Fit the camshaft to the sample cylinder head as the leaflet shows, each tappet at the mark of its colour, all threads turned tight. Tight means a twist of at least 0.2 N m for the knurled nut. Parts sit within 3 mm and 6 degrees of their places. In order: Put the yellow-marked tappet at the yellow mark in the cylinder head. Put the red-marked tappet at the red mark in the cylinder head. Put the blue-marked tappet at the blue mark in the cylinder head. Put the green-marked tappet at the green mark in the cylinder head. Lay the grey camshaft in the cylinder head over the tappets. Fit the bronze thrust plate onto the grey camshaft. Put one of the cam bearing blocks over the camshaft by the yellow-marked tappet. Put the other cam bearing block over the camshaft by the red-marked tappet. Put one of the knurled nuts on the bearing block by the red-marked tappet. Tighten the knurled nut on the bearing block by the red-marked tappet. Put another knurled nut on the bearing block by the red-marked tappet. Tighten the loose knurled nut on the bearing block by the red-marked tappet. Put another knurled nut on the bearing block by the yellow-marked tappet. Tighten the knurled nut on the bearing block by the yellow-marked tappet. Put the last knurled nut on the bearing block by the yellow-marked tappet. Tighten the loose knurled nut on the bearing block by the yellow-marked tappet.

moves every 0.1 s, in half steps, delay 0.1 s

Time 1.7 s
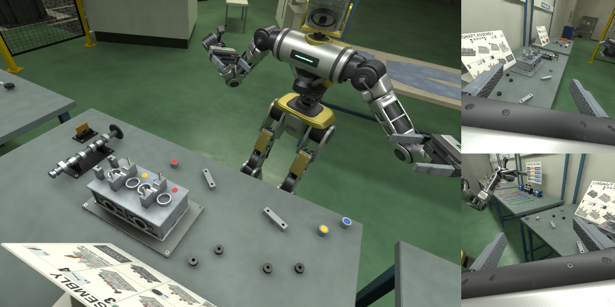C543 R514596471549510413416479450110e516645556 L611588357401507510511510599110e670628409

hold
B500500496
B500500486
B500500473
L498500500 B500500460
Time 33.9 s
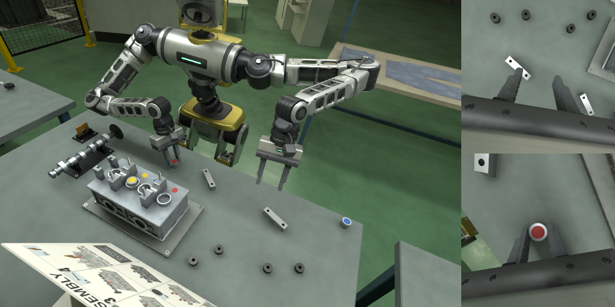C543 R462664410519597482432500427028e389630450 L541629358491594467403499525050e602569421

L618534495500438498500
L618536497498442500500
L618538497498444500500
L616540496500446498500
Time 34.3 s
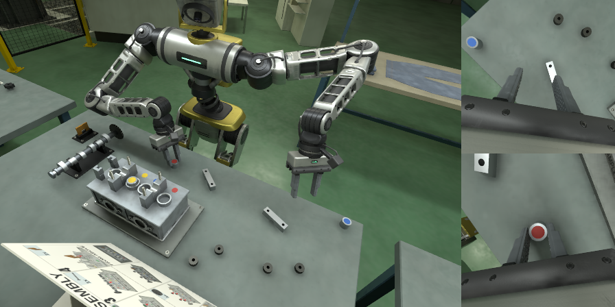C543 R462664410519597482432500427028e389630450 L567636357507594466403499478050e602561432

L612544495500450498500
L608550496500454500500
L601556497500460500500e504518484
L587560496500468498500e504524476
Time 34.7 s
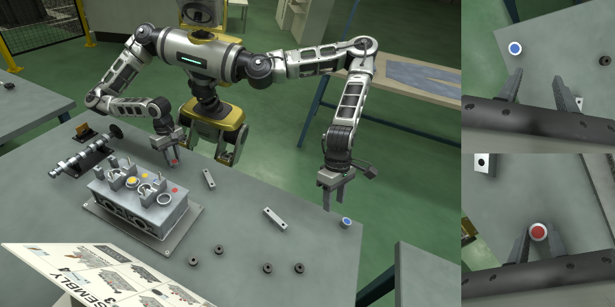C543 R462664410519597482432500427028e389630450 L592647356519594471419499442050e602560432

L561560494500476498500e503524472
L536548494500484500500
L514524495
L502506500
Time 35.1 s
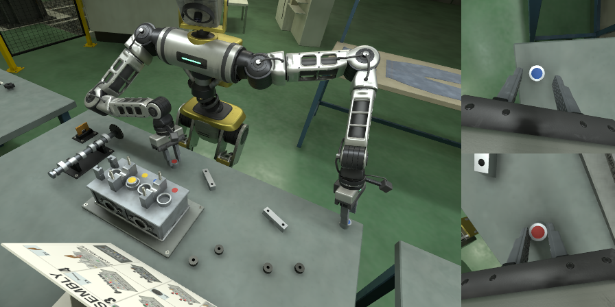C543 R462664410519597482432500427028e389630450 L607659355525594476432499427050e603566427

hold
hold
R500470498
R501436496498498501500
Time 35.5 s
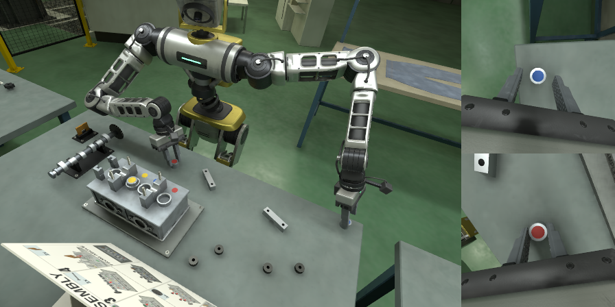C543 R462664410519597482432500427028e389630450 L607660355525594476432499427050e603566426

R500410482491496504500
R501396467486496505500e500432438
R502392449480496508500e494398429
R501396433475496511500e503398435
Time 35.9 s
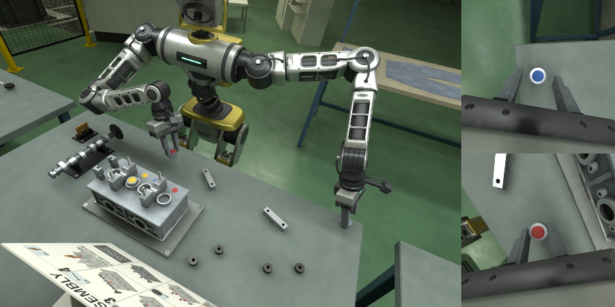C543 R462646406517596477434494426028e389620441 L607660355525594476432499427050e603566426

R503406418477494509500e514418450
R505414411484492508500e527434457
R506424405497488503500
R506436403509484498500
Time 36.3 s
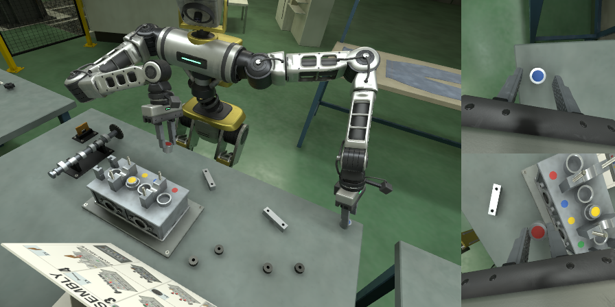C543 R463625389512592462438477425028e392601428 L607660355525594476432499427050e603566426

R508450403517484496500
R508464405522484493500
R506486411520484492500
R505512417516488493500
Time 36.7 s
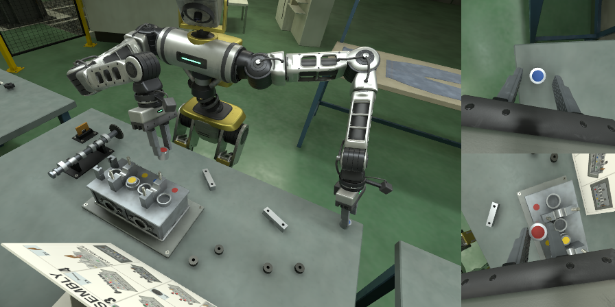C543 R465613368518595476448489416028e402590421 L607660355525594476432499427050e603566426

R505532425511490496500
R503566451507494497500
R501592480
R499588496500498500500
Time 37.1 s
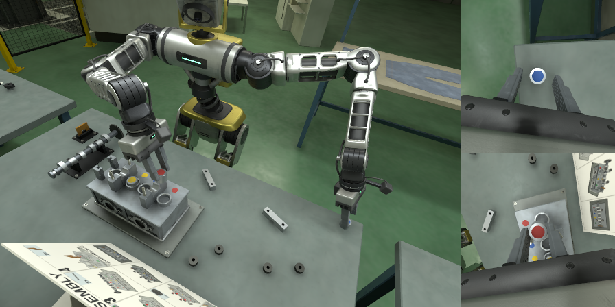C543 R466620353523597488454500411028e414588416 L607660355525594476432499427050e603566426

R500562500
R500530500
hold
hold
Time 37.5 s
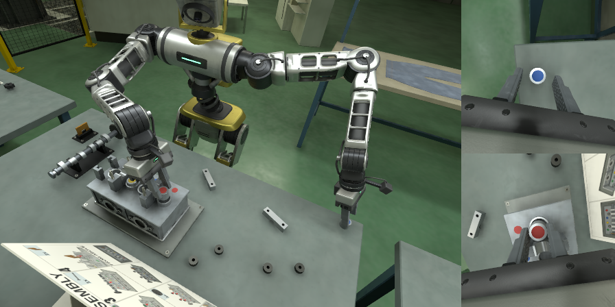C543 R466634352523597488455500411028e414595417 L607660355525594476432499427050e603566426

R500500500
R500502500
R500504500
R500506500
R500508500
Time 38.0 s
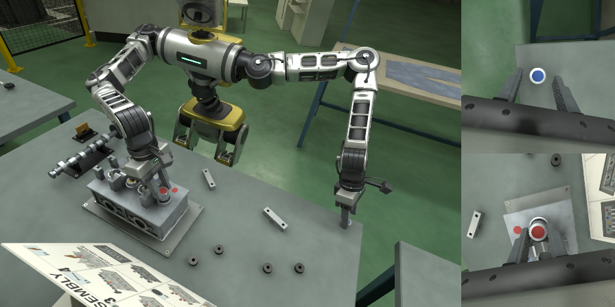C543 R466634352523597488455500411028e414595417 L607660355525594476432499427050e603566426

R500508500
R500508500
R500510500
R500510500
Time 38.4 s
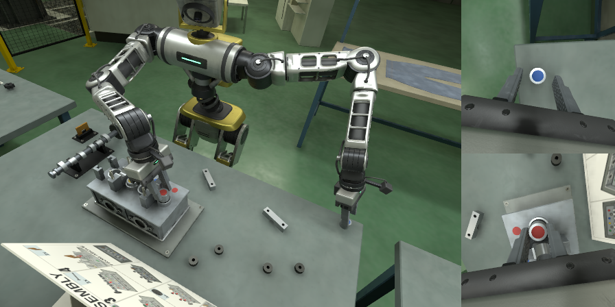C543 R466636352523597488455500411028e414596417 L607660355525594476432499427050e603566426

R500510500
R500510500
R500510500
R500510500
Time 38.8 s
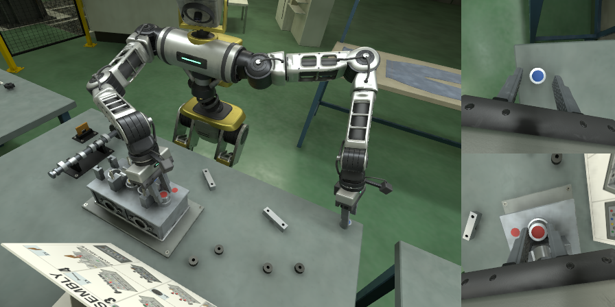C543 R466638352523597488455500411028e414597418 L607660355525594476432499427050e603566426

hold
R500502500
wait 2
R500502500500500500510
hold
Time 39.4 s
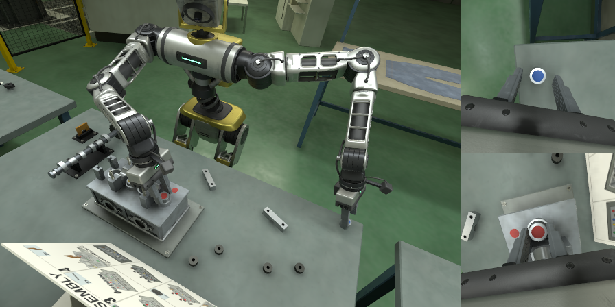C543 R466639352523597488455500411028e414598418 L607660355525594476432499427050e603566426

hold
hold
R500492500 L500502500
R500460500 L500512498
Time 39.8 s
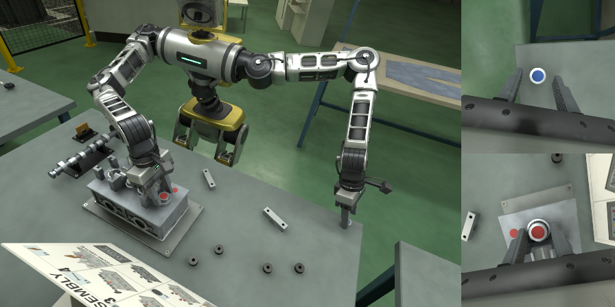C543 R466640352523597488455500411038e414598418 L607660355525594476432499427050e603566426

R499424504498498500500e500468492 L502520499
R497402514497490503500e493456496 L502520499
R487400530492482506503e478456499 L502514499500500500460
R463428551485474511500 L502506499500500500460
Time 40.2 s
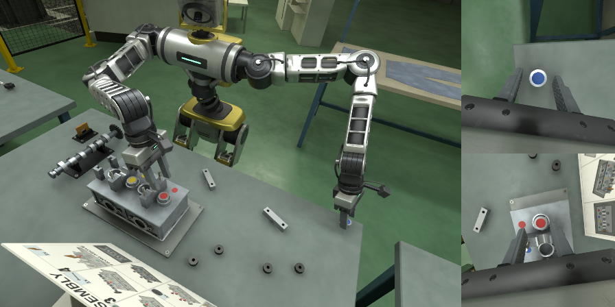C543 R466622354522597487460497409038e413591417 L608664355525594476432499427050e603567425

R441462568478468515503 L500502500500500500464
R423488576470462524500
R408506575464458531503
R399516571469454536500
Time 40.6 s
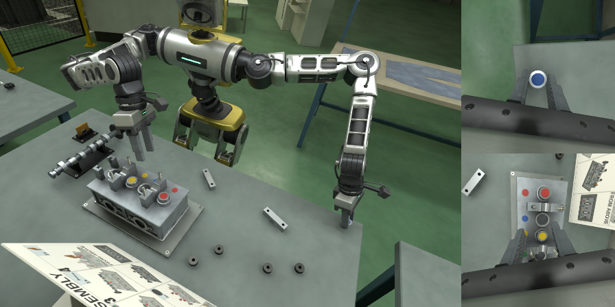C543 R451614369513595472486473405046e395590424 L608664355525594476432499427028e603568424

R395522570478452540503
R393526569497450538500
R393530569517448535500
R396536568537446525500
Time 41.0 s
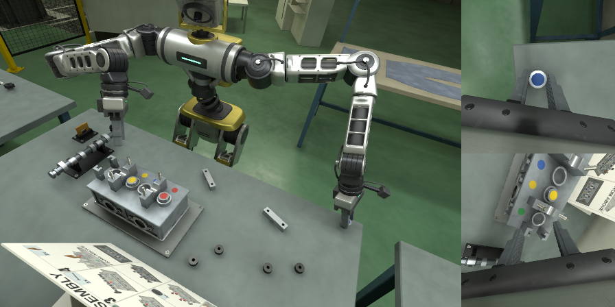C543 R428619384499593463530465411049e374591442 L608664355525594476432499427028e603568424

R397538570553446519500e468482550
R400538569561448510500e477468538
R400540567565448503500e481454530
R401544565560452500500e488456526 Le500502498
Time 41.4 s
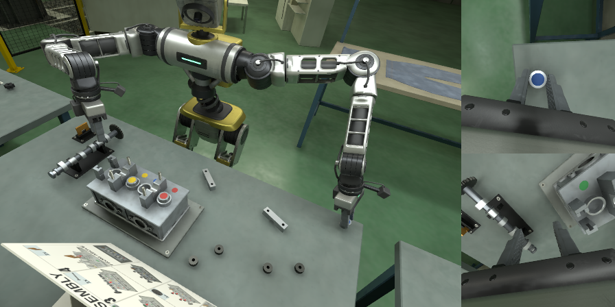C543 R406627399495600501567504426049e366586454 L608664355525594476432499427028e603568424

R401550561550456497500e491470522
R423556548533466498500e492492519
R449556533519476498500e495512513
R473540518510486500500e498512508
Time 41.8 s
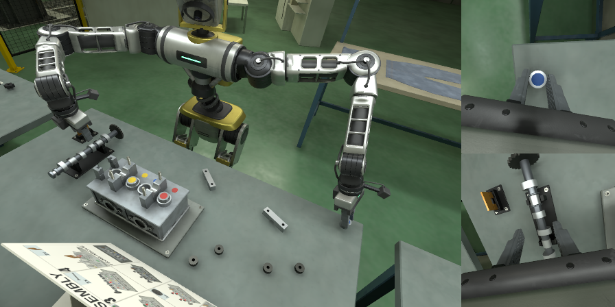C543 R387638411492595531585523453049e363580459 L608664355525594476432499427028e603567424

hold
hold
hold
L494472501
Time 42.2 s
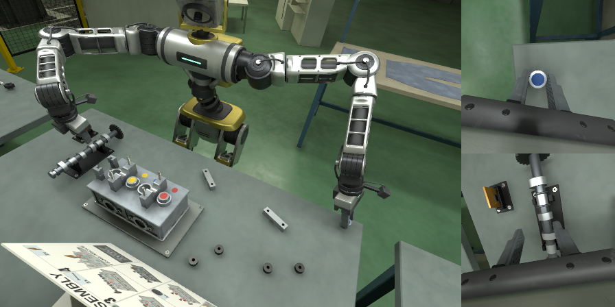C543 R385642412490594533587524457049e363582460 L608664355525594476432499427028e603568424

L479444501
L448434502
L417438503500498500500
L399444503
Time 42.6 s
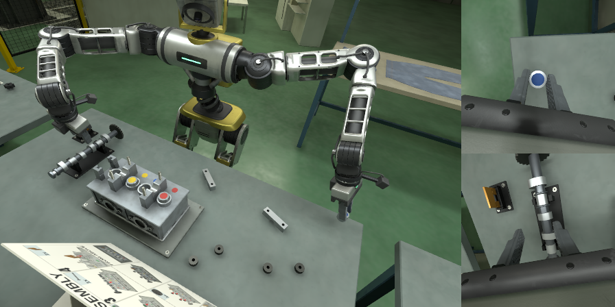C543 R385642412490594533587524457049e363582460 L599653355525594476432499427028e603565428

L392450504500498500500
L388456505500498500500
L386460504500498500500
L384462504500496500500
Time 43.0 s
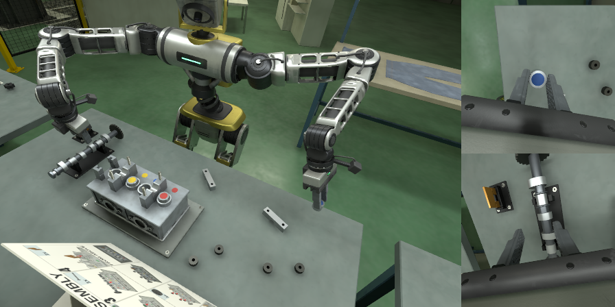C543 R385642412490594533587524457049e363582460 L575642356526594476433499426028e602566425

L384464504
L386466504502498500500
L386466504502498500500
L384468504502498500500
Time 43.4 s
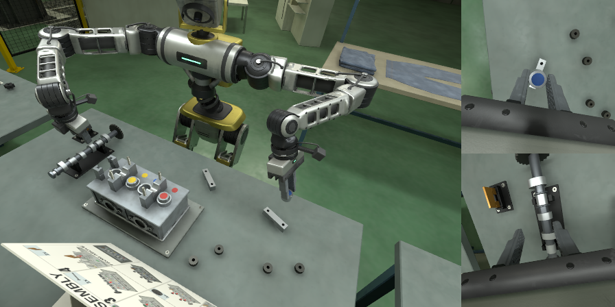C543 R385642412490594533587524457049e363582460 L550633357526594477435500424028e599577409

L388470503500496500500e420568395
L405476502e422534414
L423480503e438500438
L434482503e444476450
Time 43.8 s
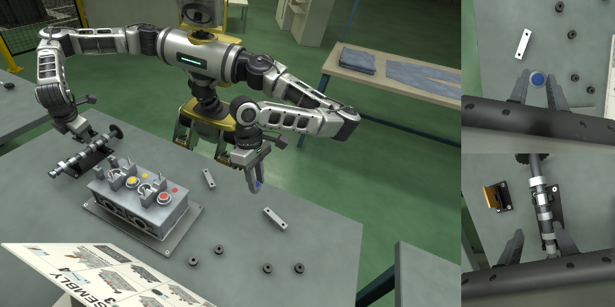C543 R385642412490594533587524457049e363582460 L527627357527594477436499423028e583591387

L423480505501498502500e436464448
L401474503e409460442
L386470504500498500500
Re500498500 L382474505500498500500e387440455
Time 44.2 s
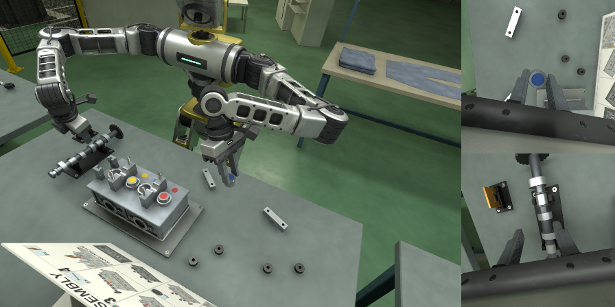C543 R385641412490594533587524457049e363582460 L508621358527594478437500422028e567584374

L382476505500498502500e389418472
L382472503500498502500e388412488
L380476505500498502500e385418502
R500500500 L380482503500498502500e383422516
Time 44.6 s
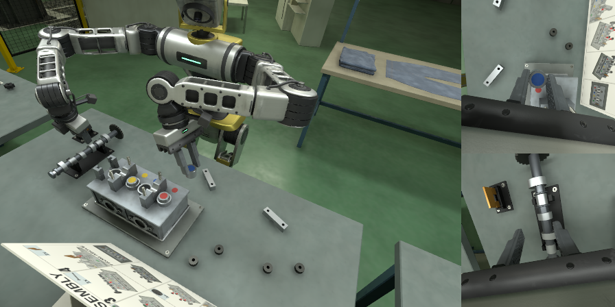C543 R385642412490594533587524457049e363582460 L481616359528594479439500421028e542569367

L380492503e383446524
L382506503500500502500e383484524
L405538500500500502500
L449578500
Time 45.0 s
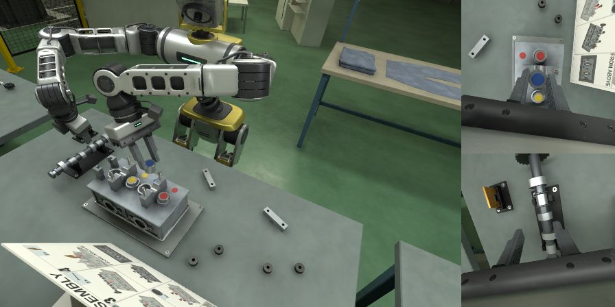C543 R385642412490594533587524457049e363582460 L456616359528594479440500420028e515557371

L482590500
L496574499
L500548500
hold
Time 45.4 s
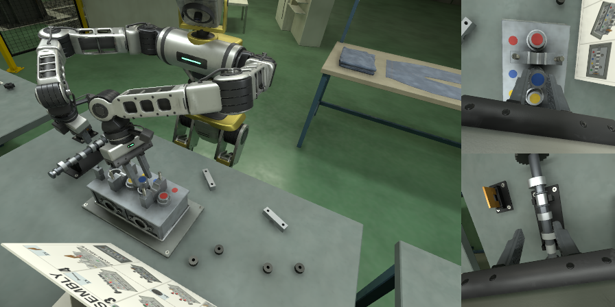C543 R385642412490594533587524457049e363582460 L451632359528594478440499420028e507566371

L502504500
hold
hold
L500502500
L500504500
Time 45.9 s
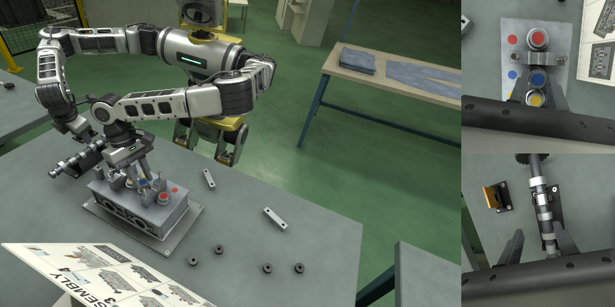C543 R385642412490594533587524457049e363582460 L452634359527594478440499420028e507567370

L502508500
L502510500
L500510500
L500512500
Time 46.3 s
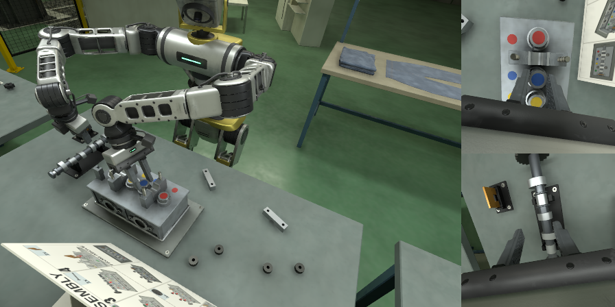C543 R385642412490594533587524457049e363582460 L452635359527594479440499420028e507568370

L500512498
L500510498
L500510498
L500512498
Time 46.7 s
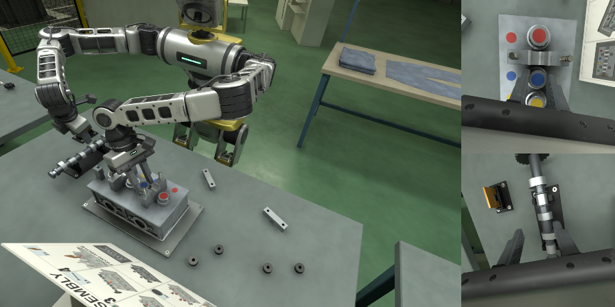C543 R385642412490594533587524457049e363582460 L452638359527594479440499420028e507570370

L500508498
hold
L500508498
hold
L500500498
hold
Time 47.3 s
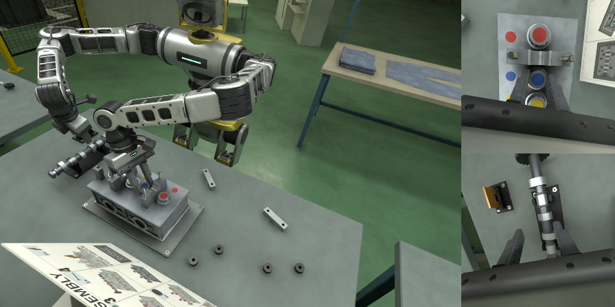C543 R385642412490594533587524457049e363582460 L452639359527594478440499420028e507570370

hold
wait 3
L500500498500500500510
hold
hold
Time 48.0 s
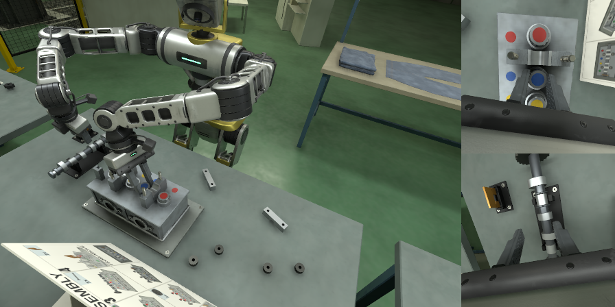C543 R385642412490594533587524457049e363582460 L452639359527594479440500420030e507570370

hold
R498500500500512502500 L500486502
R492500500499544504500 L500452502
R488500499499570506500 L507422496
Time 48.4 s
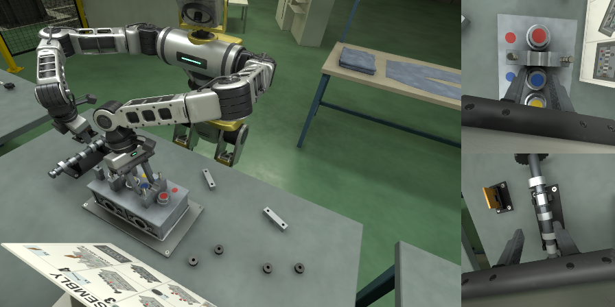C543 R384642412491594534585525454049e363582460 L452637359527594479440499420038e507569370

R490500498499578506500 L524408483500502500500
R493498496498580508500 L547418466498506500500
R493498496496580507500 L576450446499510498500
R493500496494578507500 L595484430499512498504
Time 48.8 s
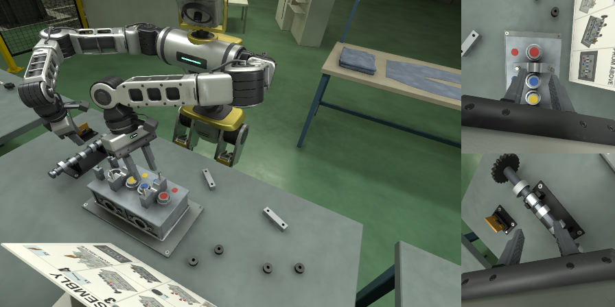C543 R382642411506594533546527415049e362583463 L457619355527594477438499422038e515560370

R493502494494578507500e488494532 L602504425498514500500
R494500492492578508500 L601512427498516500506
R491500494492578508500 L601518427499518498500
R491500494490578506500 L599524427499518498508
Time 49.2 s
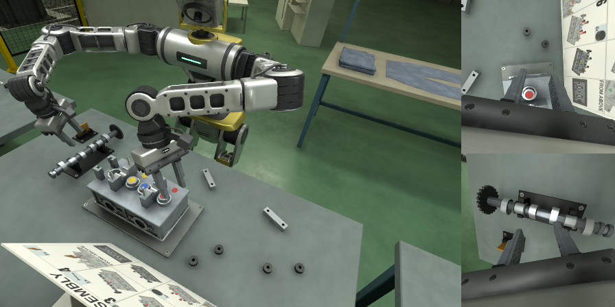C543 R381642410517596521488523403049e359582470 L479618339525593474430498429038e536561368

R490500491488578507500 L599528427499518498500
R490500491488578507500 L599530429496518499500e574518515
R489500493488578507500 L597532428496520499500
R487500493488578507500 L595534428497520497504
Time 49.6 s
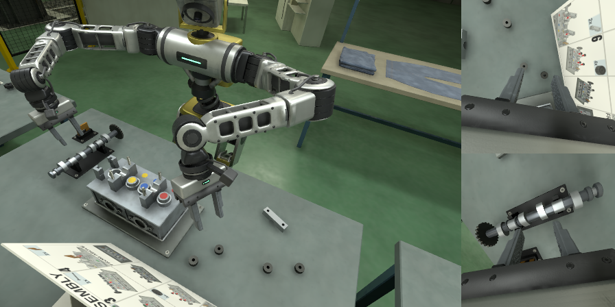C543 R379642408519598501434514426049e358583479 L501624323522593469420499439046e555566371

R485500492486578507500 L596538430497520497500
R483500492484578507500 L595542430496520499500
R483498494484576508500 L595544430499518498500
R481498493482576508500e499496522 L593546429499518498500
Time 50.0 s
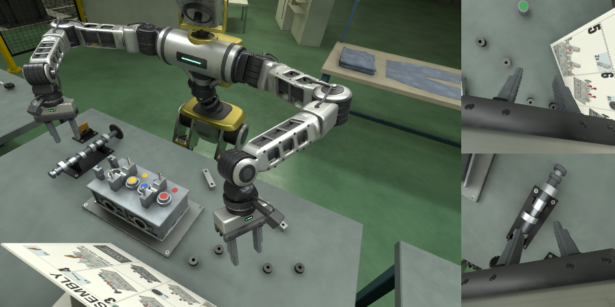C543 R375642407508598481403504476049e357583488 L523633308518592464412499453050e567572375

R479498493480578508500e500494516 L588550430496516499500
R479498495480578508500 L586556432496514499500
R476498496480576508500 L581564435497514497500e484530488
R478498497482564506500 L569568440497512497500e471530483
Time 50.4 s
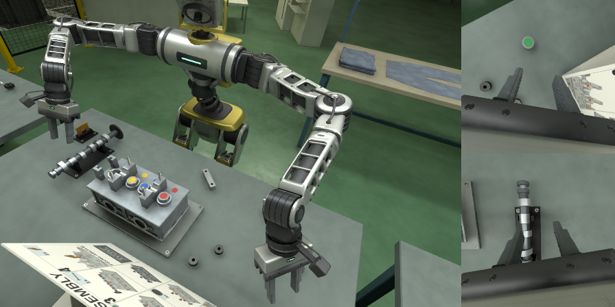C543 R371641405487594468406498534049e357583492 L543644292515591462407500464050e569578375

R488498497489534504500 L548566454498508500500e463542481
R498500500498510501500 L525554471498506500500e469538484
L507528487
hold
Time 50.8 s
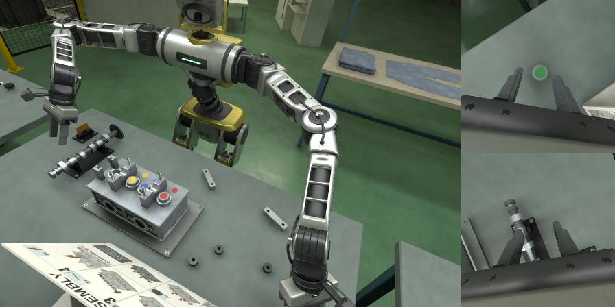C543 R368641405474590466420500560049e357583491 L555658282513591460404501471050e563586372

R500502502
hold
hold
L498500500
L496500499
